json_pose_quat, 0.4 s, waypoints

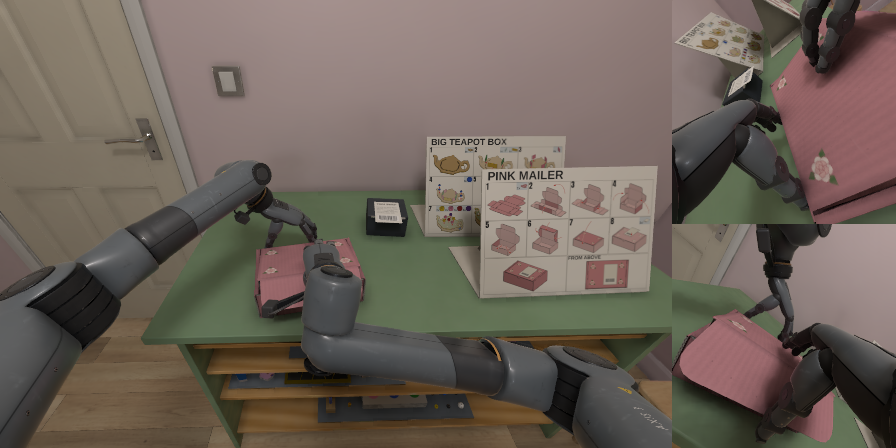R 555 28 895, 39 4 -92, 92 9 39, 96, tips 16 -20 119, 29 106 123, 6 107 125, -18 107 121. L 709 100 864, 4 4 -100, -26 97 3, 96, tips 16 13 122, 29 -106 123, 6 -107 125, -18 -107 121. Base. Camera 138 -2 1321, 82 -2 -57, -3 -100 0
{"right": {"position": [0.555, 0.028, 0.895], "rotation": [0.134, 0.660, 0.724, 0.146], "gripper": 0.096, "thumb": [0.016, -0.020, 0.119], "index": [0.029, 0.106, 0.123], "middle": [0.006, 0.107, 0.125], "ring": [-0.018, 0.107, 0.121]}, "left": {"position": [0.709, 0.100, 0.864], "rotation": [0.024, -0.129, 0.991, 0.018], "gripper": 0.096, "thumb": [0.016, 0.013, 0.122], "index": [0.029, -0.106, 0.123], "middle": [0.006, -0.107, 0.125], "ring": [-0.018, -0.107, 0.121]}, "base": [0.000, 0.000, 0.000]}

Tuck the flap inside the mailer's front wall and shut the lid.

{"right": {"position": [0.601, 0.034, 0.911], "rotation": [0.114, 0.663, 0.729, 0.123], "gripper": 0.090, "thumb": [0.017, -0.008, 0.123], "index": [0.029, 0.107, 0.123], "middle": [0.006, 0.106, 0.124]}, "left": {"position": [0.708, 0.099, 0.864], "rotation": [0.023, -0.128, 0.991, 0.019], "index": [0.028, -0.100, 0.125], "middle": [0.006, -0.107, 0.124]}}
